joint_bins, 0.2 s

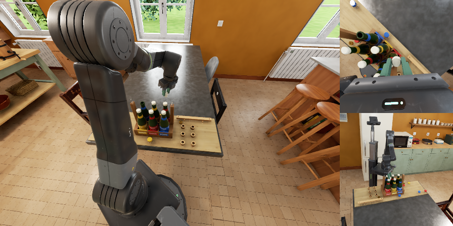R joints 63 30 77 14 65 -62, 282 -481 313, 25 -3 -97, -10 -99 0, 27. Torso joints 484. Base. Head -49 48. Camera -118 -62 763, 44 -50 -74, -75 -66 0

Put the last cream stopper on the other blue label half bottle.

110 119 135 125 125 153 39 128 128 128 128 128 128
